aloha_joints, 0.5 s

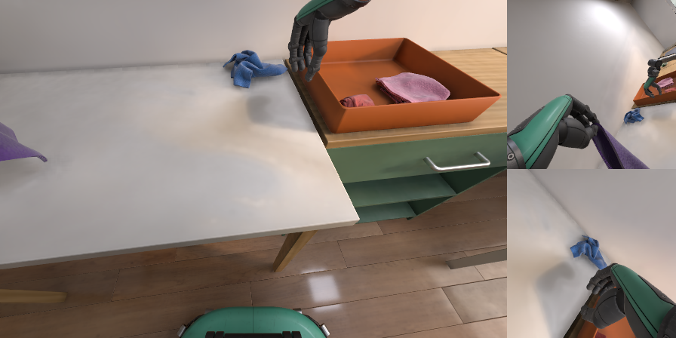R joints 113 42 -71 97 74 -80 32, 636 -105 907, -1 -1 -100, 93 37 -1, 30, tips 15 24 124, 21 69 125, 4 69 125, -12 70 121, -28 72 109. L joints -22 86 100 91 130 -79 -23, 445 425 1169, 50 -41 -77, -60 47 -64, 0, tips 17 -46 122, 24 -56 126, 4 -49 123, -10 -43 56, -22 -42 51. Torso joints 81. Base. Head 0 32. Camera 246 0 1086, 59 0 -80, 0 -100 0
[-0.380, 1.496, 1.741, 1.580, 2.273, -1.375, -0.407, 0.00, 0.017, -0.046, 0.122, 0.024, -0.056, 0.126, 0.004, -0.049, 0.123, -0.010, -0.043, 0.056, -0.022, -0.042, 0.051, 1.980, 0.724, -1.233, 1.687, 1.291, -1.393, 0.564, 0.31, 0.015, 0.024, 0.124, 0.021, 0.069, 0.125, 0.004, 0.069, 0.125, -0.012, 0.070, 0.121, -0.028, 0.072, 0.109, 0.081, 0.000, 0.000, 0.000, -0.001, 0.559]

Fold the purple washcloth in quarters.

[-0.414, 1.499, 1.676, 1.655, 2.254, -1.286, -0.402, 0.00, 0.019, -0.071, 0.108, 0.019, -0.037, 0.117, 0.005, -0.038, 0.116, -0.010, -0.043, 0.055, -0.022, -0.042, 0.051, 1.980, 0.724, -1.233, 1.687, 1.291, -1.393, 0.564, 0.31, 0.015, 0.025, 0.124, 0.021, 0.069, 0.125, 0.004, 0.069, 0.125, -0.012, 0.070, 0.121, -0.028, 0.072, 0.109, 0.081, 0.000, 0.000, 0.000, -0.001, 0.559]
